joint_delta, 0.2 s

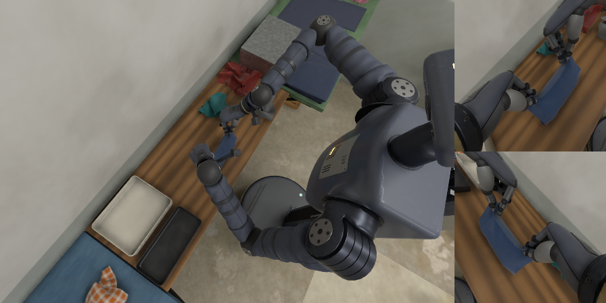R joints 87 37 -109 116 46 -45 74, 477 -27 110, -9 17 -98, 88 47 0, 0, tips 17 41 125, 23 51 126, 4 45 124, -12 47 121, -28 49 110. L joints 16 12 -11 119 33 -95 1, 478 116 110, -9 -17 -98, -88 48 0, 0, tips 19 -43 125, 27 -51 126, 5 -41 122, -10 -43 56, -22 -41 51. Torso joints 714. Base. Camera 311 347 876, 14 -35 -92, -85 -52 7

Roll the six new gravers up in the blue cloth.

R519477479456560524468500t499514496i497490497m500499499r500500500l500500500 L527517478461515506517500t497489496i495510497m500499501r500500500l500500500 B500500500
